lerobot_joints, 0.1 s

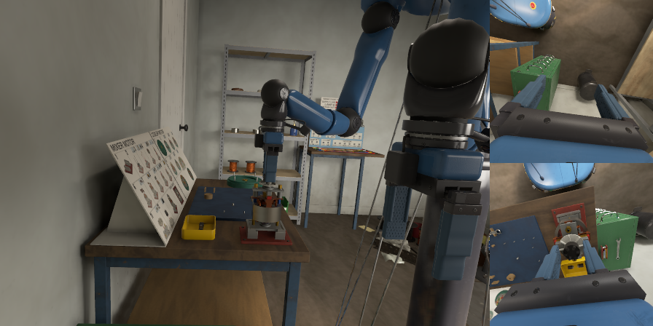R joints -32 14 94 0 -109 33, 452 15 179, 0 0 -100, 3 100 0, 44. L joints 48 9 106 0 -115 -48, 345 510 201, 0 0 -100, 0 100 0, 94. Torso joints 834. Base. Camera 589 849 350, -8 -98 -16, -100 7 6
{"right_j1.pos": -31.7, "right_j2.pos": 14.3, "right_j3.pos": 94.4, "right_j4.pos": 0.2, "right_j5.pos": -108.7, "right_j6.pos": 33.4, "right_grip.pos": 47, "left_j1.pos": 48.0, "left_j2.pos": 8.9, "left_j3.pos": 105.9, "left_j4.pos": 0.0, "left_j5.pos": -114.7, "left_j6.pos": -48.0, "left_grip.pos": 100, "t1.pos": 834.0, "forward.pos": 0.0, "left.pos": 0.0, "turn_left.pos": 0.0}

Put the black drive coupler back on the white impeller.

{"right_j1.pos": -31.7, "right_j2.pos": 14.3, "right_j3.pos": 94.4, "right_j4.pos": 0.3, "right_j5.pos": -108.9, "right_j6.pos": 33.4, "right_grip.pos": 47, "left_j1.pos": 48.0, "left_j2.pos": 8.9, "left_j3.pos": 105.9, "left_j4.pos": 0.0, "left_j5.pos": -114.7, "left_j6.pos": -48.0, "left_grip.pos": 100, "t1.pos": 833.9, "forward.pos": 0.0, "left.pos": 0.0, "turn_left.pos": 0.0}
